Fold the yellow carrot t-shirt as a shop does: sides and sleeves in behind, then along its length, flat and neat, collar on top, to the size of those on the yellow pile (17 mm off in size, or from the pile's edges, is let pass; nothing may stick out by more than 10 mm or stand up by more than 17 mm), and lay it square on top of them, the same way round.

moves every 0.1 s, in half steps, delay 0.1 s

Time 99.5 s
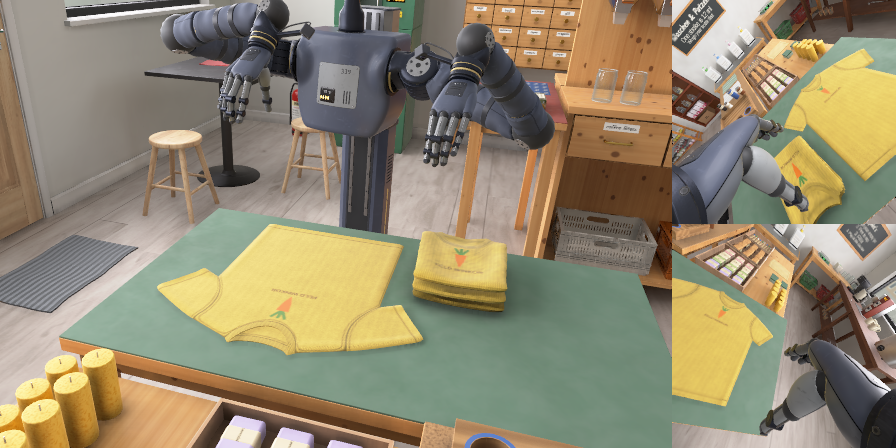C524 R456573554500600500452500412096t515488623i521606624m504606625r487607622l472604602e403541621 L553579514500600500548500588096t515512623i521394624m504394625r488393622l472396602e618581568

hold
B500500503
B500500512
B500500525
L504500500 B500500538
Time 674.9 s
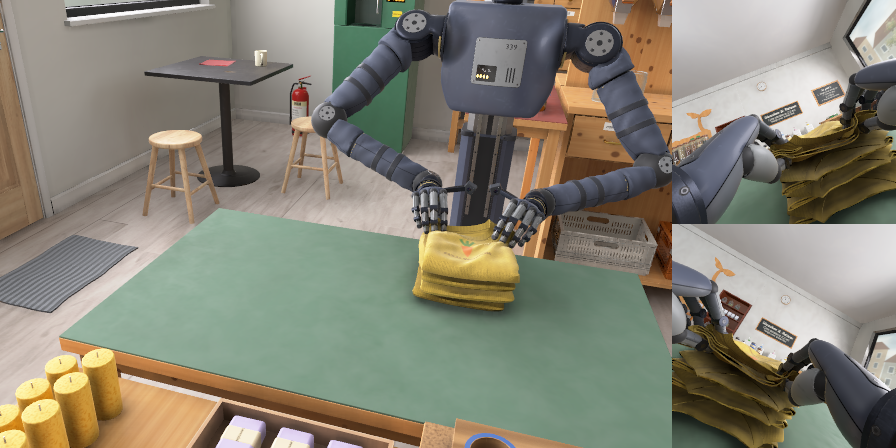C524 R559624518497554416484417447000t510548621i524554625m504562628r487551622l472552609e499590610 L589624510442551436516583553000t513457623i524444627m504441628r487451622l472450609e697604569

R498494494t504487503i496504500m500497497r500508500l500507500 L499498496t502507502i498498499m500501498r500491500l500490500
R499492496t506484503i498507500m500499497r500508500l500508500e498492492 L498494494t503511502i498496499m500498498r501491499l501494499
R499494496t505488502i499505500r500504500 L499494496t503510502i499497499r501491500l500494500
R498496494t503488501i500506500m500504500r500505500l500506500 L499496496t502512501i499495499m501496499r500493500l500493500
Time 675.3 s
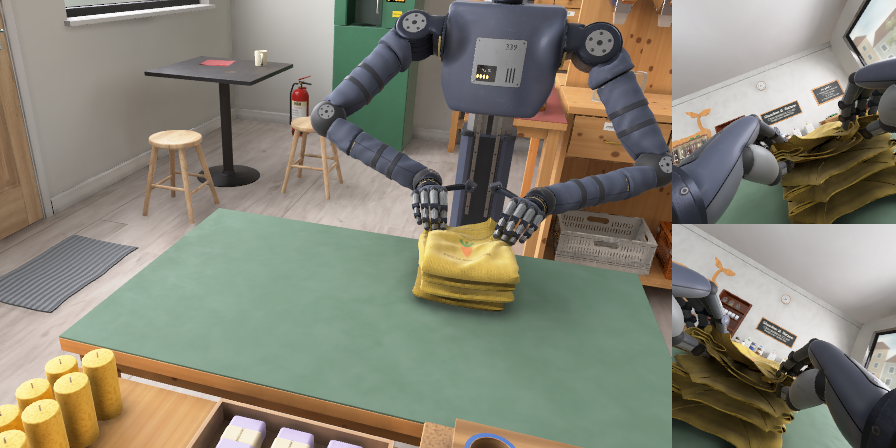C524 R558623518497554416484417447010t515535624i521560625m504560625r487560622l472561609e498589609 L588623509442552437516583553010t515464624i521440626m504440625r488441621l473440609e697603569

R499496496t502488501m500505501r500505500l500505500 L499496496t501510500m500497500
R501496496t501488500i500503500l500504500 L497496497t500512500i500496500m500496500r500497500l500495500
Rt500488500i500504500m500505500r500505500l500505500 L497496497t499512500i501496501m500496501r500496500l500495500
R499498498t499490500 Lt499511500m500496500e499496492
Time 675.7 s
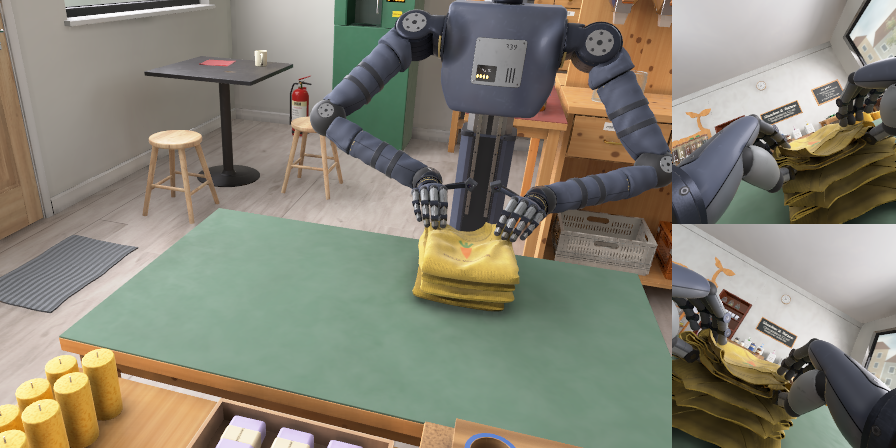C524 R558622517497555416484417446022t517527624i521564625m504564625r487565622l472567609e498589609 L588622508442552437516583553021t516471624i520435625m504436625r488435621l472434609e697603568

R499498498t499489501i500504500m500504500r500504500l500504500 L499498498t499511500i500496500m500496500r500496500l500496500
R499500496t498491501r500503500l500503500 Lt499510501m500497500l500497500
R499500498t498490500i500504500m500504500r500504500l500504500 L499500498t499511501i500496500m500496500r500496500l500496500
Rt498491500
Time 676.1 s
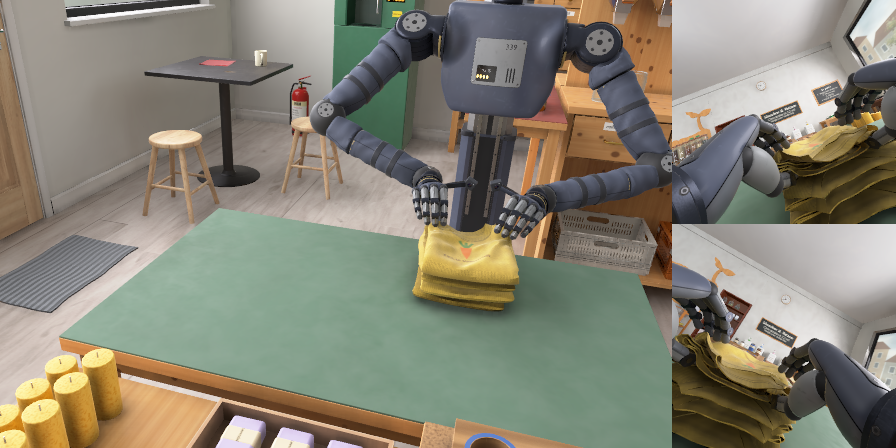C524 R558621516497555416484417446033t517521624i521569625m504569625r487570622l472572609e498588608 L588621508442552437516583553033t516478623i521431625m504431625r488430621l472428609e697603567

R499502498t498489500i500504500m500504500r500504500l500504500 L499502498t499511500i500496500m500496500r500496500l500496500
R499502498t498490501 Lr500497500
hold
Rt498491501 L500504500t498509501
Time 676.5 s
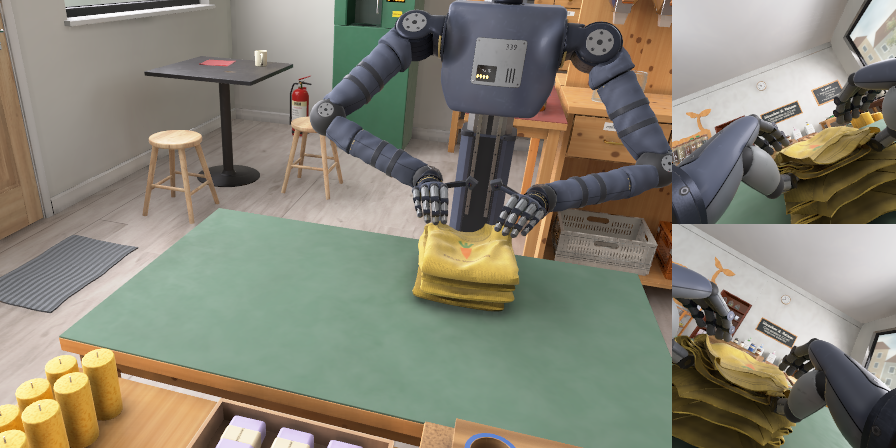C524 R558620516497554416484417447041t516518624i521574625m504574625r487574622l472576609e498588608 L588621507442551437516583553041t516482623i521426625m504426625r488426622l472424609e697602567

Rt497492501
Lt498508501
Rt497493501
Lt498507501
Rt497494500
Lt498506501
R496504499 L502504499
R494502500 L504502499t498506500
R492500501 L506502498
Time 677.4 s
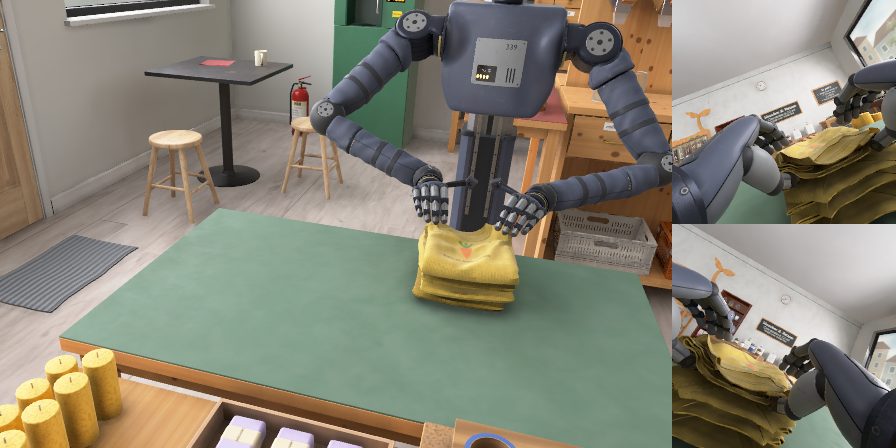C524 R558620516497555416484417446041t515518625i521574625m504574625r487575622l472576609e498588608 L588620508442552437516583553042t516482625i521426625m504426625r488425622l472424609e697602567

R492500502t497494500 L508502498t497505500
R492500502t498495500 L510502497t497504500
R492500502t498496500 L510502497
R490502503 L510502499t497503500
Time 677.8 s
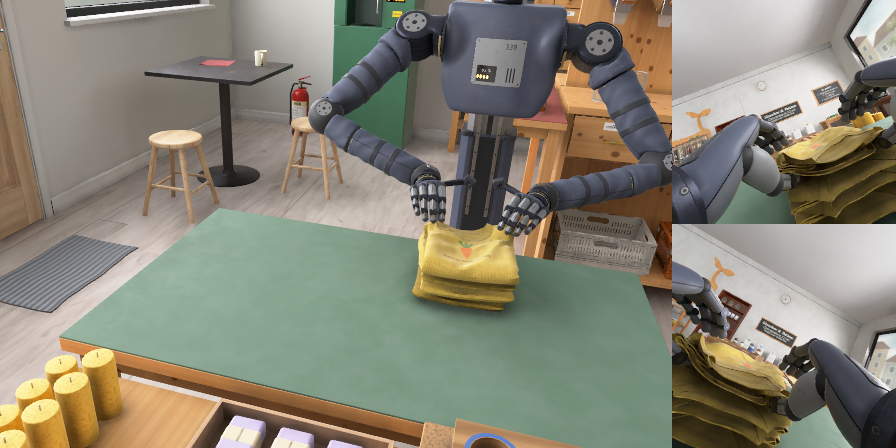C524 R557620517497555416484417446042t514517625i521574625m504574625r487575622l472576609e497588609 L589620507442552437516583554042t515483625i521426625m504426625r488425622l472424609e698602567

R489502504t498497500 L510502499
R489502506t499498500 L512502498t498502500
R489502506 L512502498
R487502506t499498500 L514502498
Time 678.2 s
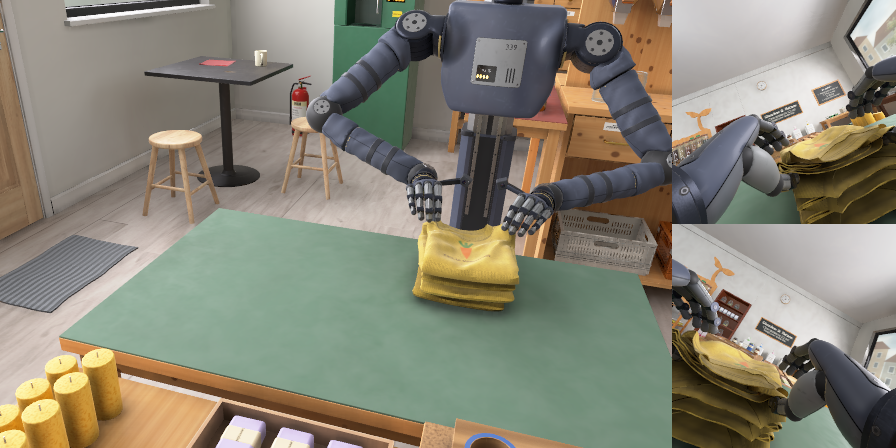C524 R555620518497555416484417446041t514517624i521574625m504574625r487575622l472576609e495587611 L591620507442552437516583554042t515482625i521426625m504426625r488425622l472424609e700601567

R487502506t499498500 L516502497t498502500
R487502506t499498500 L516502497
R488502508t499499500 L516502499
R486500509 L515500499t499502500
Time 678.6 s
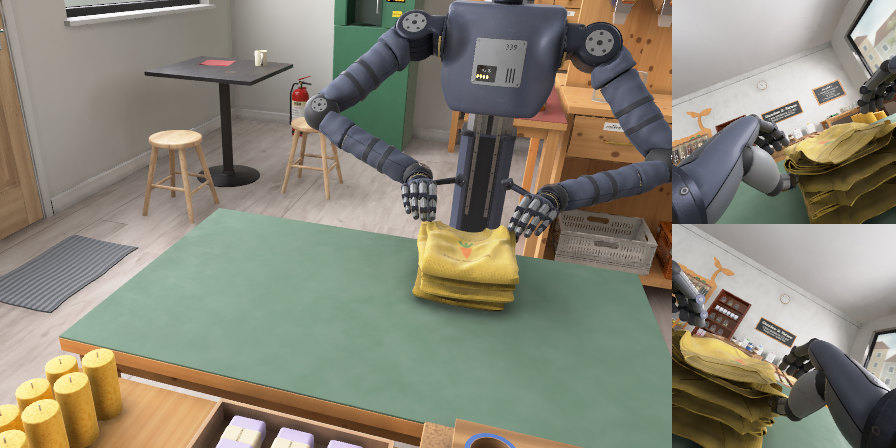C524 R552620519497555416484417446041t515518624i521574625m504574625r487575622l472576609e494586613 L595620507442552437516583554041t514482625i521426625m504426625r488425622l472424609e703600568

R486500509 L515500499t500501500
R488502508e491490505 L513500500t502498500
R488502508 L515500501
R488500508 L515500499t501498500
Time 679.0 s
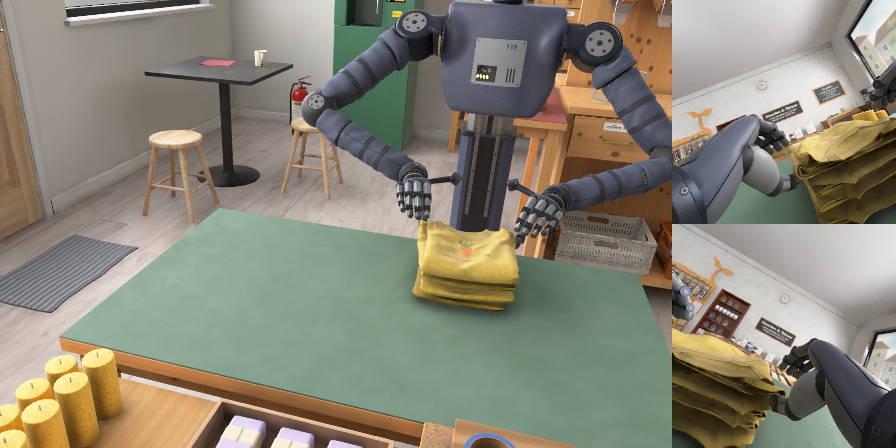C524 R550620521497555416484417446039t515520624i521574625m504574625r487575622l472576609e492585615 L597620507442552437516583554042t514483625i521426625m504426625r488425622l472424609e705598569

R490502508t499498501 L513500500
R490502508 L511500501
R492500507t501501500 L511500501
R492498507 L511500501
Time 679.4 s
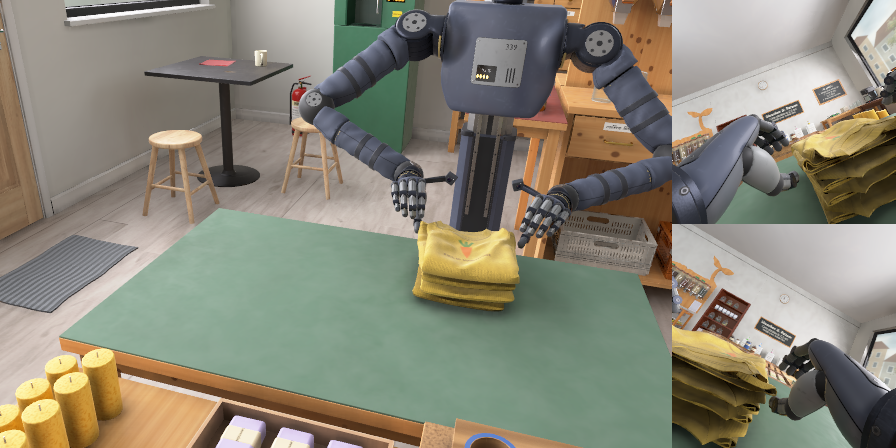C524 R547620523497555416484417446041t514517625i521574625m504574625r487575622l472576609e490583617 L601620507442552437516583554041t515481625i521426625m504426625r488425622l472424609e708597569

R494500506t501502499 L511500501
R495500504
L503500501
hold
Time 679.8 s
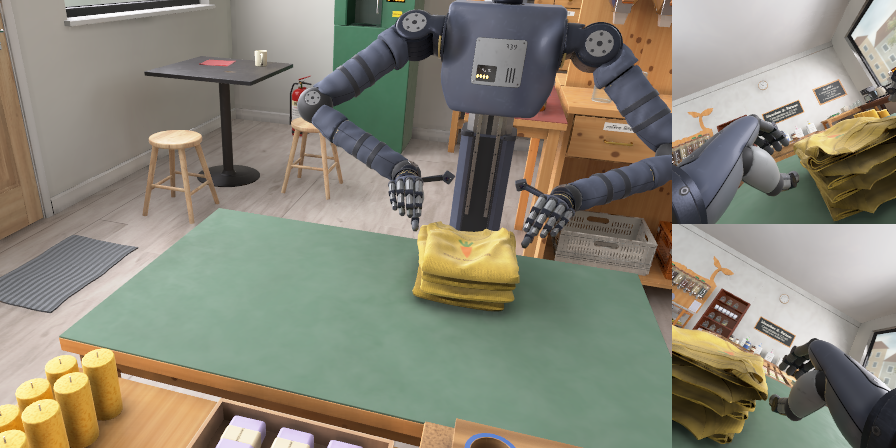C524 R546620524497555416484417446039t515520624i521574625m504574625r487575622l472576609e489583618 L602620507442552437516583553041t515481625i521426625m504426625r488425622l472424609e709596570

R500500500
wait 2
R496496501504504492500 L501496497501504497500
R490492503508508487500t500499500i500501500m500501500r500501500l500501500 L505492496502510493500
R489490504510508484500 L505488496504512492500
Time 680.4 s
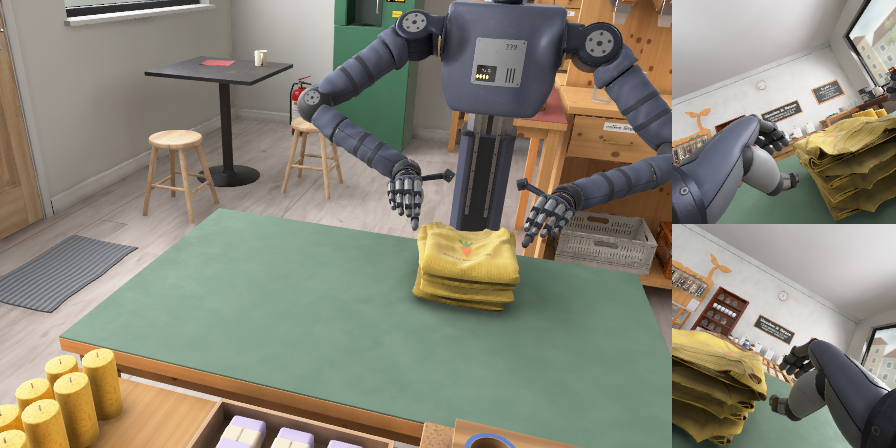C524 R545620524497556418480419445039t515520624i521574625m504574625r487575622l472577609e489583618 L603620507442553438518582554041t515481625i521426625m504426625r488425622l472424609e710595570

R490490503510508484500 L505486496504512492500
R490490501509508482500 L505488496501512491500
R488490502509508482500 L503488497501512491500
R488490502509510482500 L503488497504512492500
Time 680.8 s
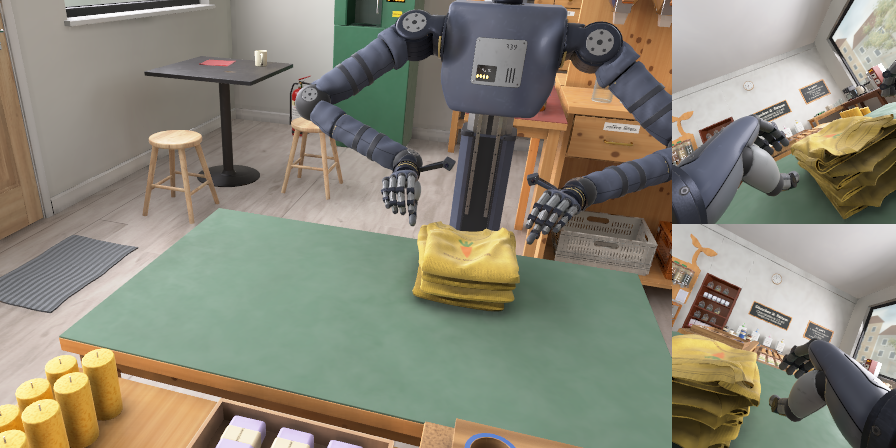C524 R543618525500562421469425441041t515519624i521575625m504575625r487576622l472577609e488581620 L604618506440557444527580553041t515481625i521426625m504426625r488425622l472424609e714590567

R488490502512510484500e493488498 L505488496503514491500
R490492503511510482500e492488496 L503488497503514491500
R490492501511510482500t500499500i500501500m500501500r500501500l500501500 L503488497503514491500
R490490501511510482500 L503490497503514491500
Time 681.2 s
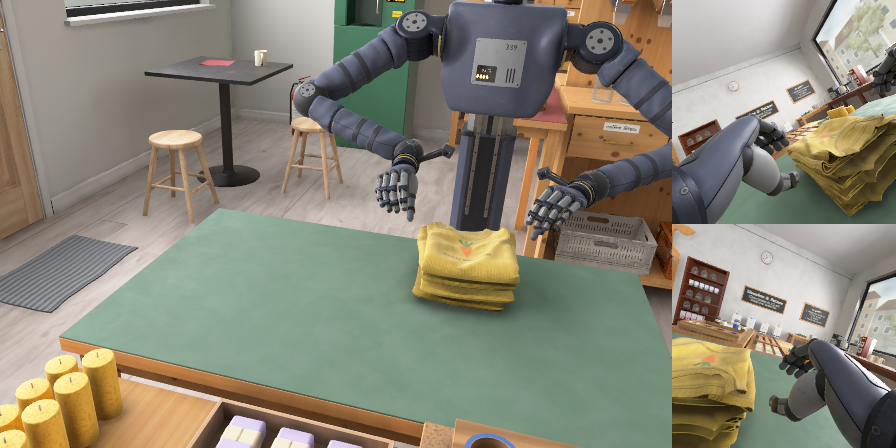C524 R541616526503568427453437439041t515519624i521575625m504575625r487576622l472577609e486579620 L604615506439563452539576552041t515481625i521426625m504426625r488425622l472424609e717584564

R490490501512510479500l500501500 L501488496505514490500
R490492501512510479500 L501488496505514490500
R489494499512512479500t500499500i500501500m500501500r500501500l500501500 L501488497503516491500
R493494498513512477500 L503492497503516491500
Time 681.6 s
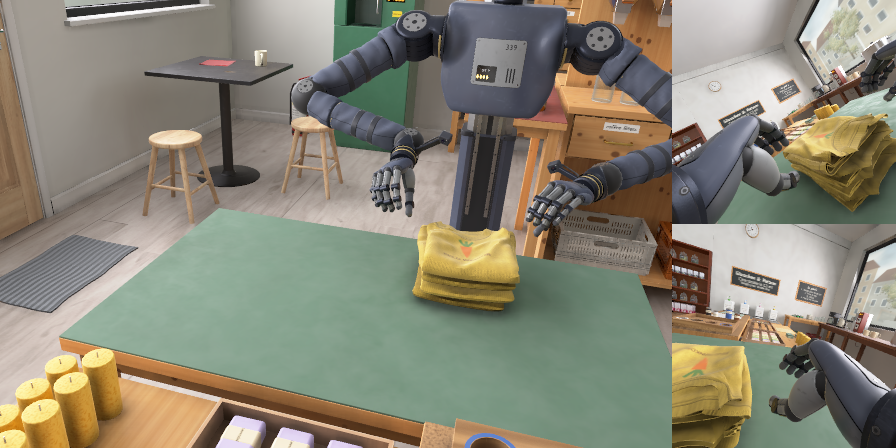C524 R539615526508573432441449437043t515518624i521576625m504576625r487576622l472578609e485578620 L604613505439569460548572550041t515481625i521426625m504426625r488425622l472424609e719578561

R496494499513512477500 L501492496505516488500
R496496499513512477500 L499494496505518488500
R495498497513512477500t500499500i500501500m500501500l500501500 L499494496505520488500
R497498497515512476500 L497496497506520486500
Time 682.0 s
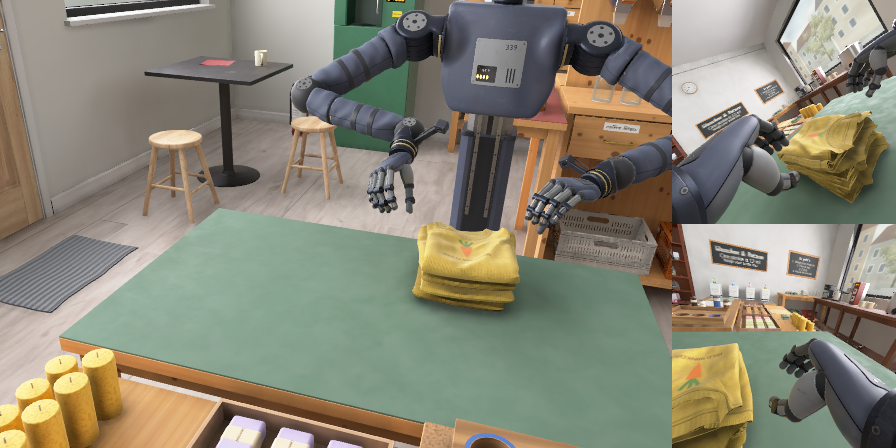C524 R538614526517578440427469440044t515517624i521577625m504577625r487577622l472579609e485577620 L605612505441575471562565544041t515481625i521426625m504426625r488425622l472424609e720571557

R497498497515514474500r500501500e498488488 L496496495506520486500
R497500497515514474500 L497496497506520486500
R499502496515514474500t501499500l500501500 L495496497506522486500
R499502496517514474500 L493494498504522486500
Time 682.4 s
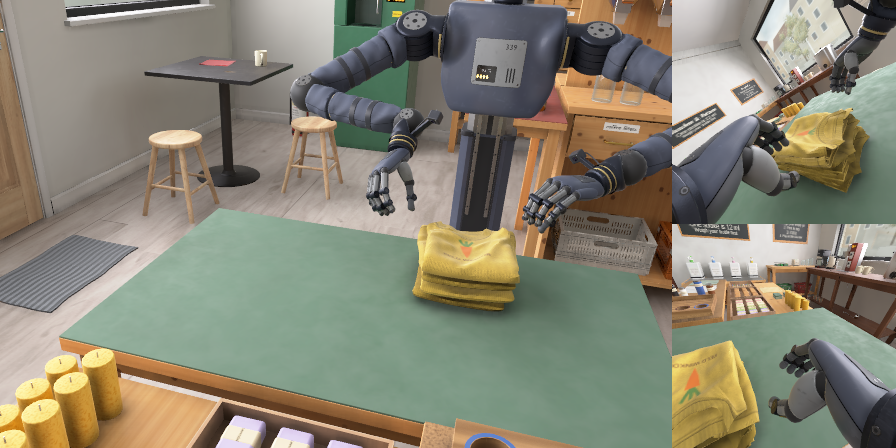C524 R538614525525580445418488444046t514517624i521577625m504577625r487578622l472580609e485575617 L604611505445582482573557537041t515481625i521426625m504426625r488425622l472424609e718561550

R496500495517514474500i500501500m500501500r500501500 L491496499506522486500
R496500495515514474500 L491496497505522484500
R498502494515514474500t500499500 L491496497505522484500
R498502494517512474500 L491498499506520486500
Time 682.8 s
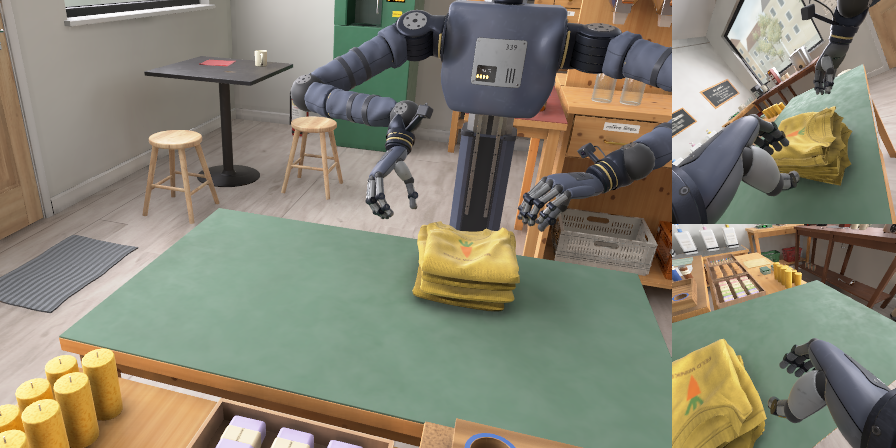C524 R538614525536580452412511454047t515516624i521578625m503578625r487579622l472581609e485574616 L603611505452588493584547526041t515481625i521426625m504426625r488425622l472424609e713551543

R499502496517512474500i500501500r500501500l500501500 L491498499506520486500
R499502496515514474500 L491498499505522484500e467482477
R498502494515514474500t500499500m501501500 L489496499504522486500
R498502494515512474500 L489498499504520486500
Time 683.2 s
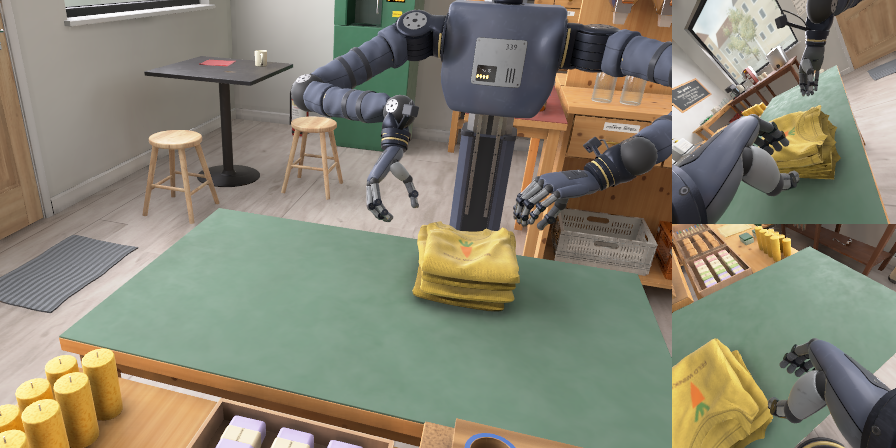C524 R538615524548577457413536467048t515515624i521579625m504578625r487580622l472581610e485574615 L601610505464593505593535512041t515481625i521426625m504426625r488425622l472424609e706545537

R499502496513512475500m500501500 L489498499504518486500
R499504496512512477500e499496496 L492500501505516488500
R501504496512510479500 L494500502503514491500
R503502495511510482500 L494500502504512492500
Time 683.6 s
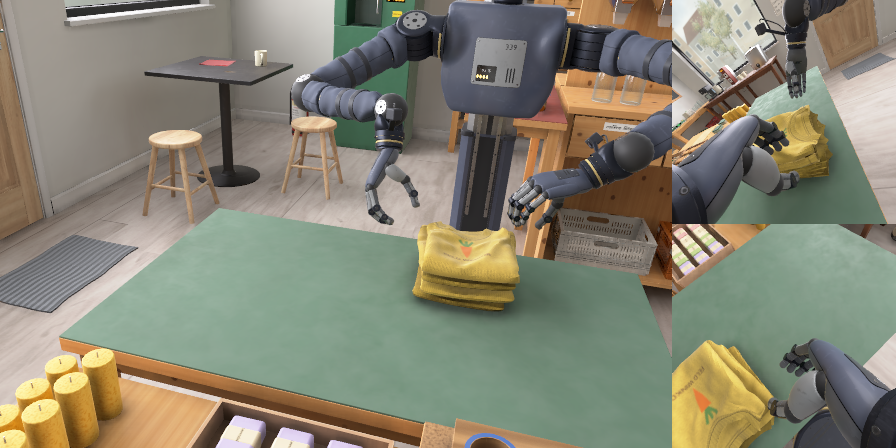C524 R538615523558571460419555479049t515515624i521579625m504579625r487580622l472581610e485574614 L599610505474596513596526500041t515481625i521426625m504426625r488425622l472424609e699543533

R504504494512510484500 L494502500504510492500
R504506494512508484500 L494502502502510493500
R504506494509508482500 L494504502502510493500
R505506496509508482500 L496504501502510493500
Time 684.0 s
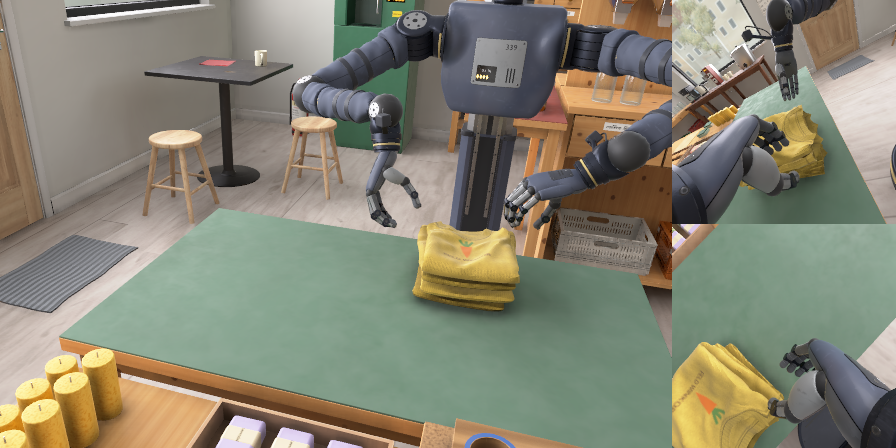C524 R539616521564566461426566490049t515515624i521579625m504579625r487580622l472581610e486574612 L598611506480597516597521493041t515481625i521426625m504426625r488425622l472424609e694542531

R507504496510508484500 L494504502503510495500
R508504493508508487500 L496504501503508495500
R508504493508508487500 L495506504502508493500
R506506494508508485500 L497506503500508494500
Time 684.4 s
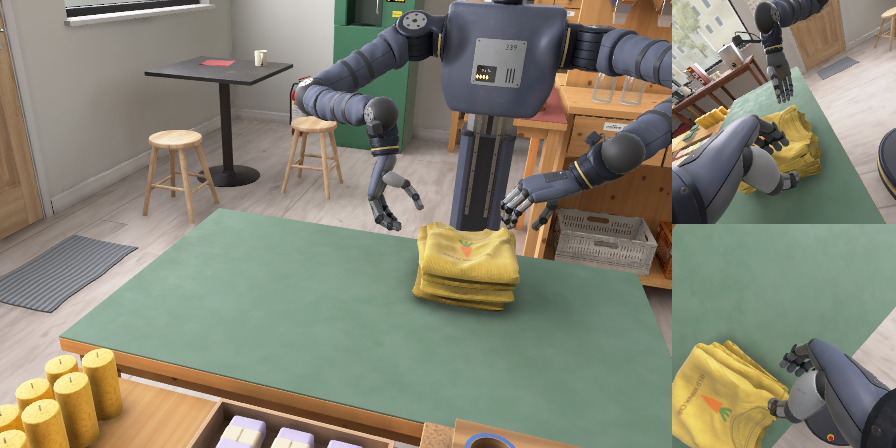C524 R541617520569561461433574498049t515515624i521579625m504579625r487580622l472581610e488576611 L598612506485597519598518487041t515481625i521426625m504426625r488425622l472424609e690542530

R506506494508506485500 L497506503501508496500
R508506493508506487500 L496506501503508495500
R509504495506506487500 L496506501503508495500
R509504495506508487500 L497506503503508495500
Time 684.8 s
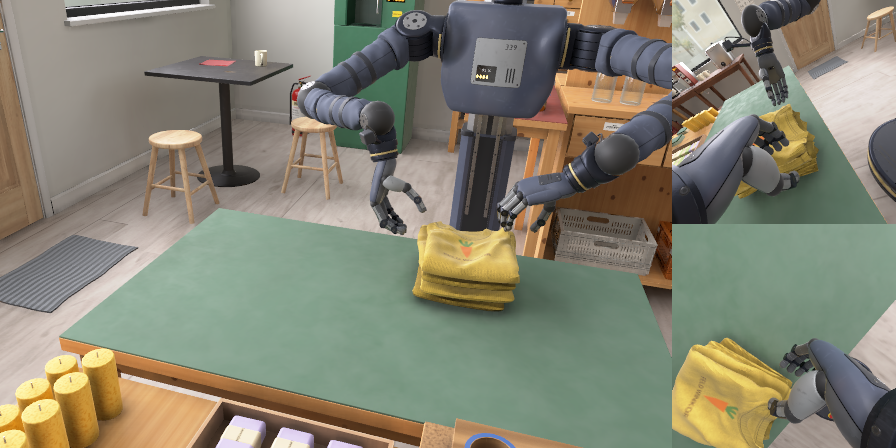C524 R543618519574556461442581507049t515515624i521579625m504579625r487580622l472581610e489577609 L597613506491597521597513481041t515481625i521426625m504426625r488425622l472424609e686542528

R507506496506508487500 L497506503503506495500
R505504496 L496502501501504496500
R502500499501500497500
hold
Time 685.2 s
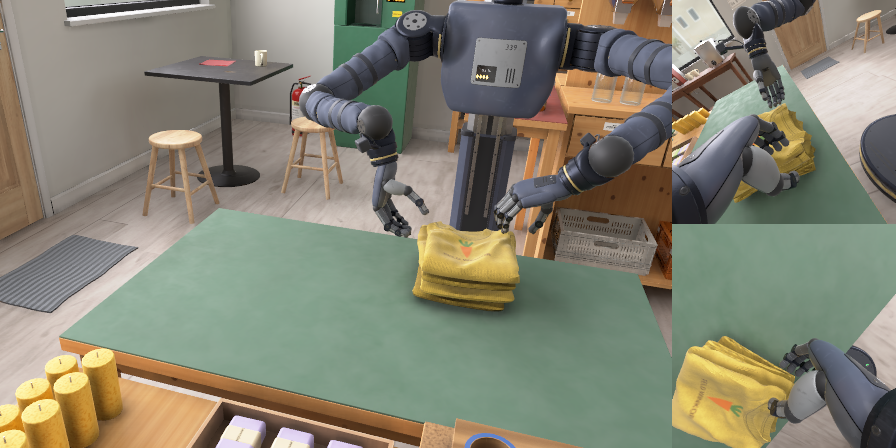C524 R544619518576552460448585512049t515515624i521579625m504579625r487580622l472581610e491579608 L596614507495597523597510477041t515481625i521426625m504426625r488425622l472424609e682542527

L503500501
R500500500 L503502501
R502502499 L501508502
R506506498 L499516503
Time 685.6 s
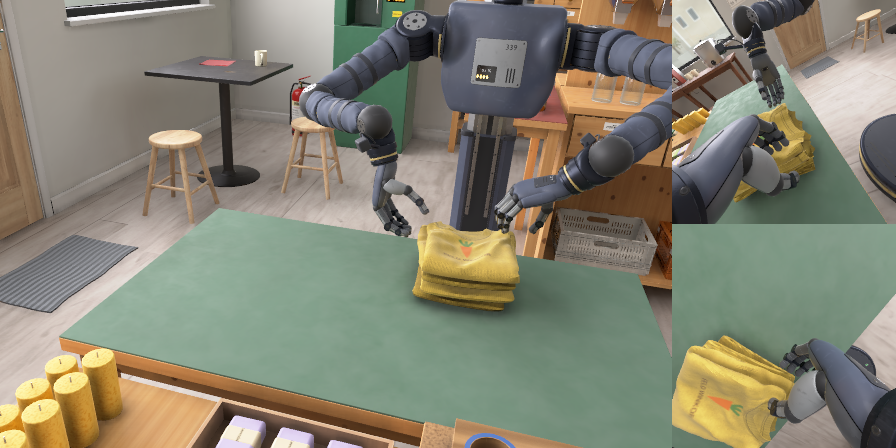C524 R544619518576552460448585512049t515515624i521579625m504579625r487580622l472581610e491579608 L597615507495597523597510477041t515481625i521426625m504426625r488425622l472424609e683542527

R506506500 L501518502
R506506500 L501518502
R506504500 L501516502
R506504498 L500514500
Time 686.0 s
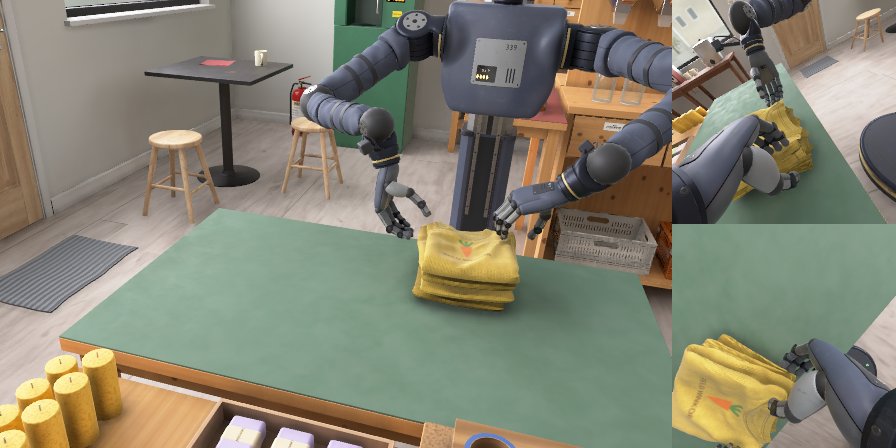C524 R545620518576552461449585512049t515515624i521579625m504579625r487580622l472581610e491579608 L597618507495597523597510477041t515481625i521426625m504426625r488425622l472424609e682544527

R506502498 L500512500
R508502498 L500512500
R508500498 L500514500
R506500498 L500512500
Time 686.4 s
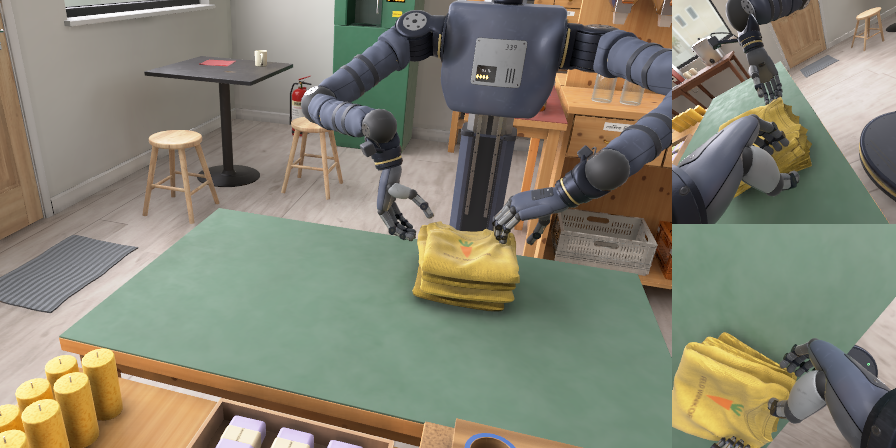C524 R547621517576552461449585512049t515515624i521579625m504579625r487580622l472581610e492580607 L597621507495597523597510477041t515481625i521426625m504426625r488425622l472424609e682546527

R506500498 L500508500
R508500498 L502508499m500499500
R508498498
R506496498
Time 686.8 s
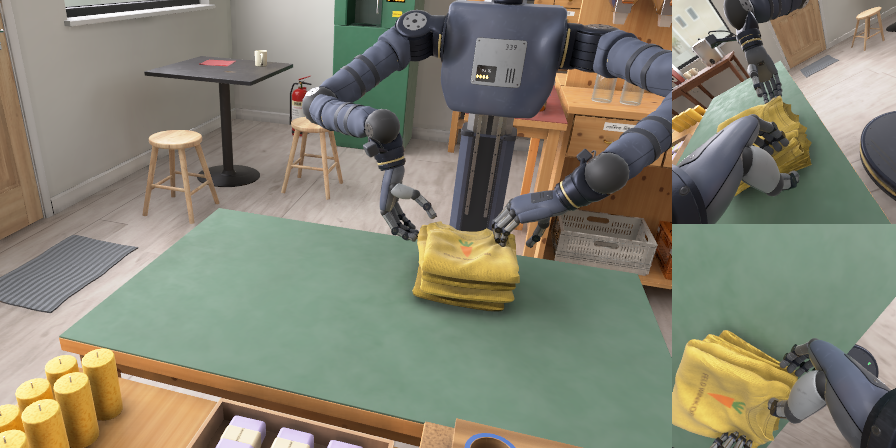C524 R548621517576552460449585512049t515515624i521579625m504579625r487580622l472581610e493580606 L597622507495597523597511477040t515481625i521426625m504426625r488425621l472424609e681547527

R506494498 Li500499500
R508494498 L501504502
R510494497 Lm500498501
R510494497 L501502502500500500500
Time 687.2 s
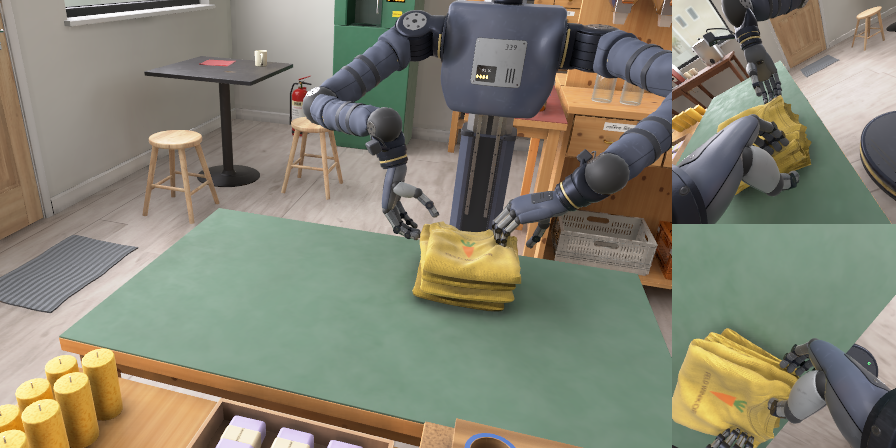C524 R549620517576552461448585512050t515515624i521579625m504580626r487582622l472581610e493580605 L597623507495597523597511477040t515481625i521425625m504427625r488426621l472424609e681547527

R510494497r501496500 Lr500498501
R511496496
R510496497r501496500
R510498497 Lm499498501
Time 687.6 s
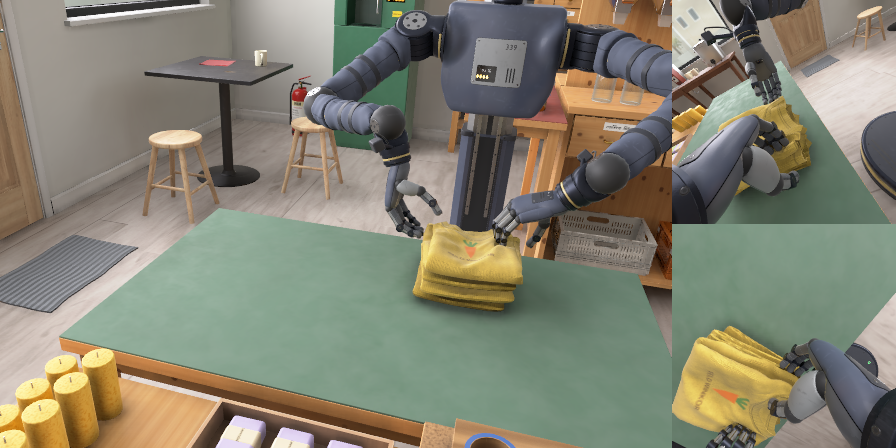C524 R551618516576552461448585512050t515515624i521579625m504580626r488579622l472581610e494580604 L597623507494597522597511477041t515481625i521425625m504426625r488426622l472424609e682547527

R507498496r499500500 Lm499497501r499498500
R507498496r499501500
R506500498
R506500498r500501500 L500504500i500501500m500498501
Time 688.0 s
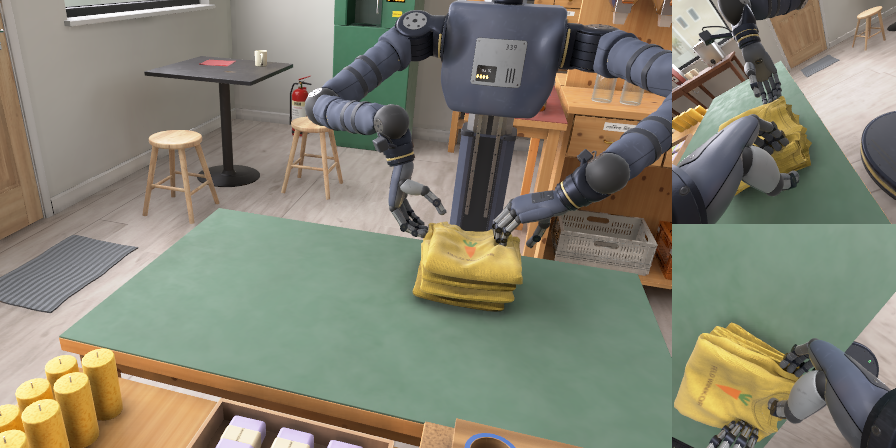C524 R553618515576552461448585512049t515515624i521579625m504579625r487579622l472581610e495580603 L597623507494597522597511477041t515481625i521425625m504426625r487425621l472424609e682547527

hold
R501500497
hold
Lr500499501
hold
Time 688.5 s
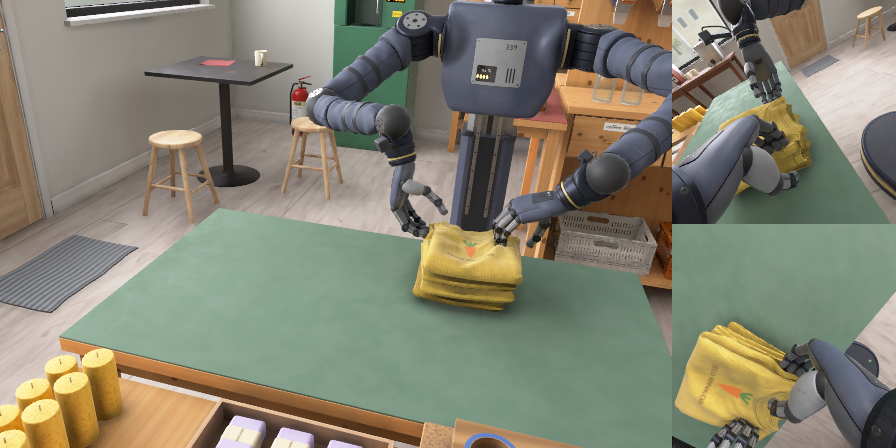C524 R553618515576552461448585512049t515515624i521579625m504579625r487580622l472581610e495580603 L597623507494597522597511477041t515481625i521426625m504426625r487425621l472424609e682547527

R500500500
Rm501501500
L501496502501500502500r500499500
L502488499501500504500
L502484499501500504500
L503484497501500504500m501500500
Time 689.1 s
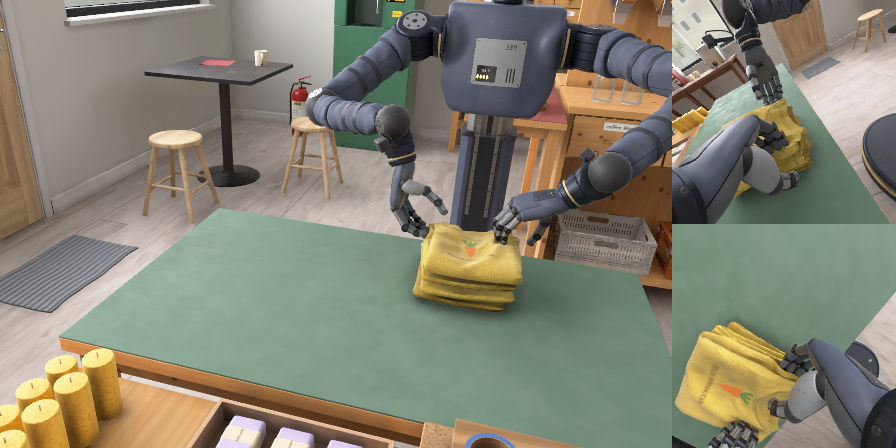C524 R553618515576552461448585512049t515515624i521579625m505579625r487580622l472581610e495580603 L597621507493597523597513477041t515481625i521426625m504424626r487424622l472424609e683547528

L503486497502500506500m500501499r500501500
Rm499500500 L503490497502500506500
L509494495502500508500
L516496491502500508500m500501500
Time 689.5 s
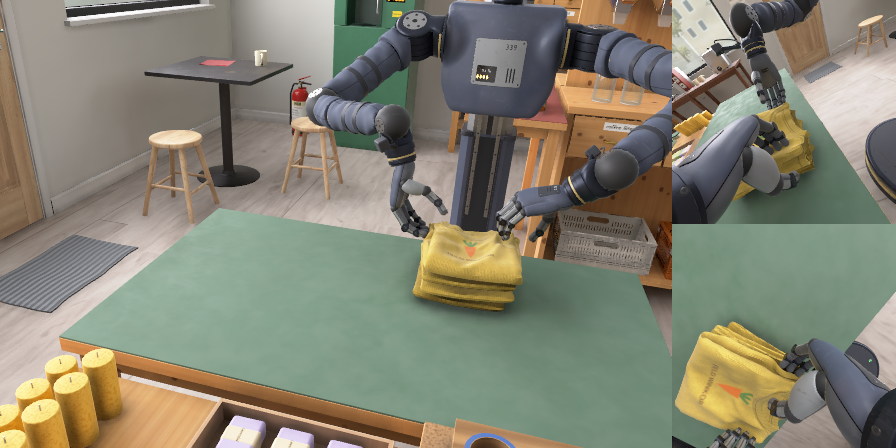C524 R553618515576552461448585512050t515515624i521579625m504579625r487580622l472581610e495580603 L597618507488596524596517477041t515481625i521426625m504425625r487425622l472424609e684547528

L523496486502500508500
L525496486503500510500
L527500485503500510500
L525502486502500508500
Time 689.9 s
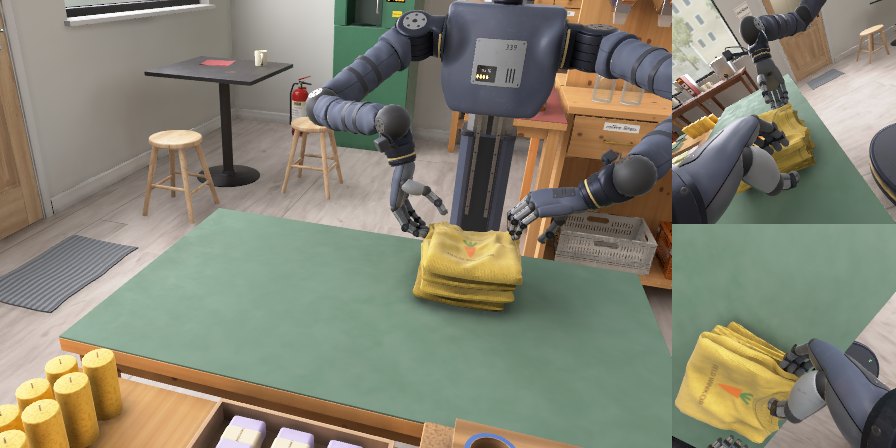C524 R553618515576552461448585512049t515515624i521579625m504579625r487580622l472581610e495580603 L602618504482595526595524478040t515481625i521426625m504426625r487425622l472424609e688549529

L523504486502500506500
L520508489502500506500
L518514490
L516518491501500502500
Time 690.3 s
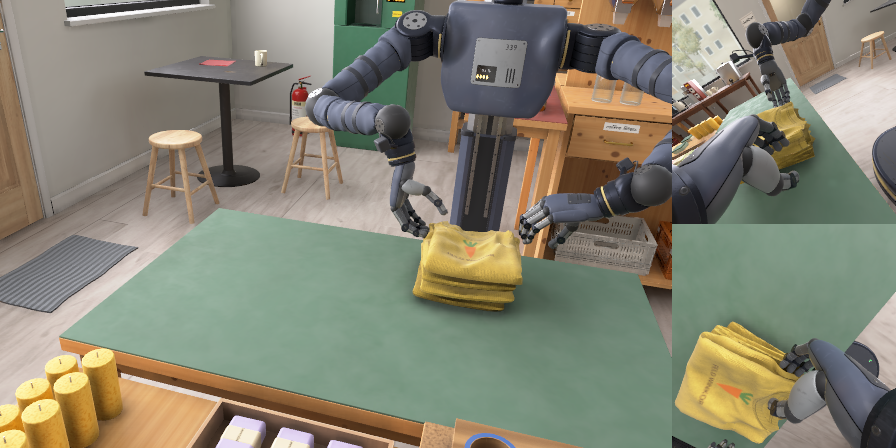C524 R553618515576552461448585512049t515515624i521579625m504579625r487580622l472581610e495580603 L606618501478594527593528478040t515481625i521426625m504426625r487425622l472424609e690552531

L512520492501500504500
L508518493
L503518497501500502500
Rm501500500 L499516498
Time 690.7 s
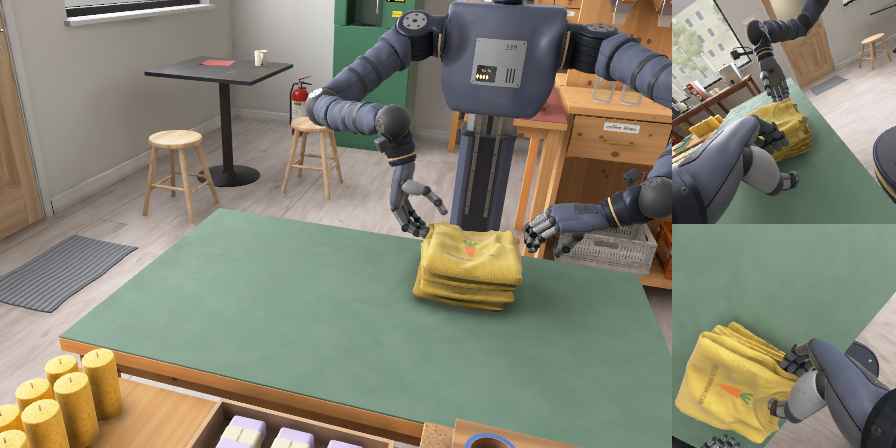C524 R553618515576552461448585512049t515515624i521579625m504579625r487580622l472581610e495580603 L609623499476593528593531478040t515481625i521426625m504426625r487425622l472424609e690555531

L496514499
L496512499
L496510499
Rm499500500 L494506500
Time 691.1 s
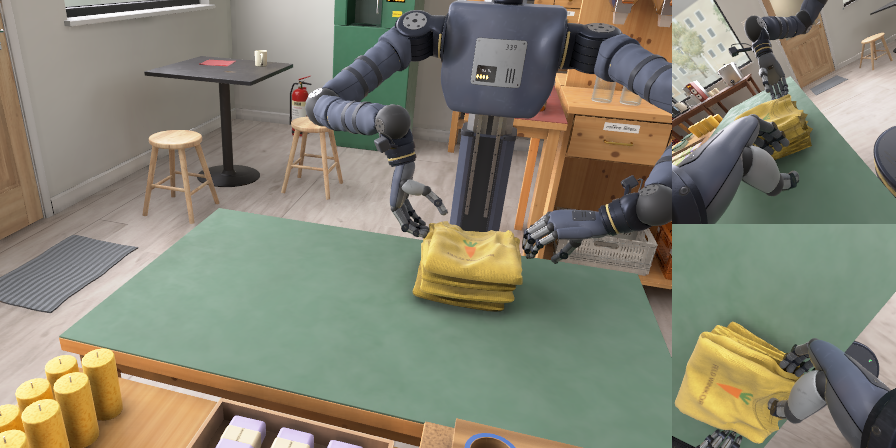C524 R553618515576552461448585512049t515515624i521579625m505579625r487580622l472581610e495580603 L608626499475593528593531478040t515481625i521426625m504426625r487425622l472424609e689557531

L494504502
L494502502
L494500502
Rm500501500 L494498502
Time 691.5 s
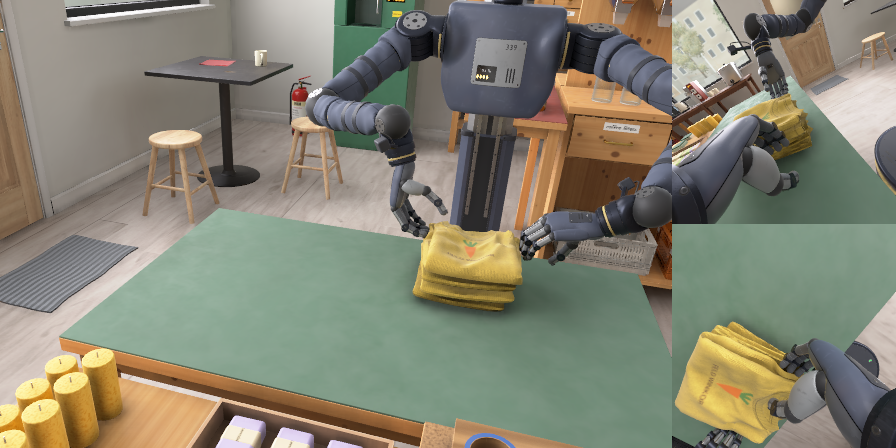C524 R553618515576552461448585512049t515515624i521579625m504579625r487580622l472581610e495580603 L607627499475593528593531478040t515481625i521426625m504426625r487425622l472424609e688558531

L494498502
L495500504
L493500504
L492500502
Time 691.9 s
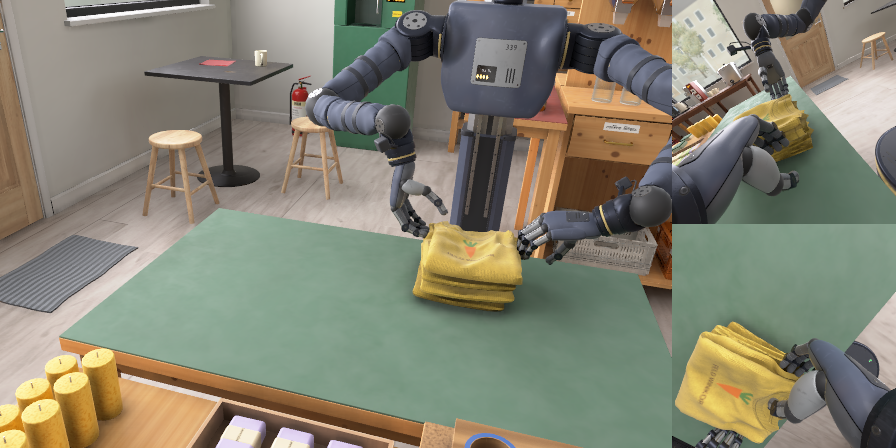C524 R553618515576552461448585512049t515515624i521579625m504579625r487580622l472581610e495580603 L606627500475593527593531478040t515481625i521426625m504426625r487425622l472424609e687558531

L490500503
Rm500501501 L490500503
L490500503
L492500502
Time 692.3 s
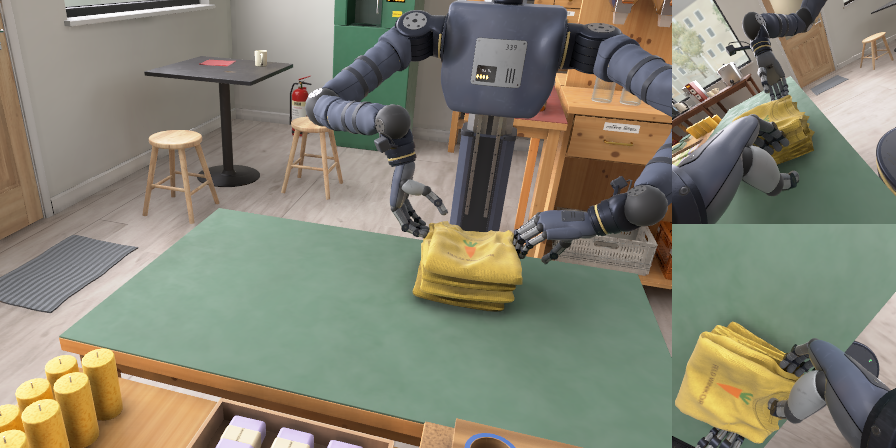C524 R553618515576552461448585512049t515515624i521579625m504579625r487580622l472581610e495580603 L604627500475593527593531478040t515481625i521426625m504426625r487425622l472424609e686558531

hold
L498500501
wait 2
R498500501 L502498499
R494500502e494492502 L506500498
